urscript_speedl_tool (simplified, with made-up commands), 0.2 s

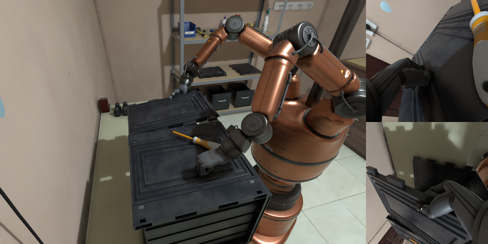R -58 490 852, -50 0 -86, -1 100 1, 13, tips 14 22 104, 17 48 106, 2 47 105, -10 46 102. L 59 483 393, -21 98 -5, 94 21 25, 0, tips 28 -55 85, 17 -36 53, 5 -33 54, -8 -32 49. Camera 788, 0 59 81, 100 -1 0

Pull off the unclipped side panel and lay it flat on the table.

right: speedl(in_tool([0.000, 0.000, -0.001, 0.00, 0.00, 0.00]), a=5)
right: rq_move(255)
right: set_thumb([0.000, 0.000, 0.000])
right: set_index([0.000, 0.000, 0.000])
right: set_middle([-0.002, 0.009, 0.008])
right: set_ring([0.000, 0.000, 0.000])
left: speedl(in_tool([0.001, 0.000, 0.000, 0.00, 0.00, 0.00]), a=5)
left: rq_move(255)
left: set_thumb([0.005, 0.001, 0.005])
left: set_index([0.000, 0.000, 0.000])
left: set_middle([0.000, 0.000, 0.000])
left: set_ring([0.000, 0.000, 0.000])
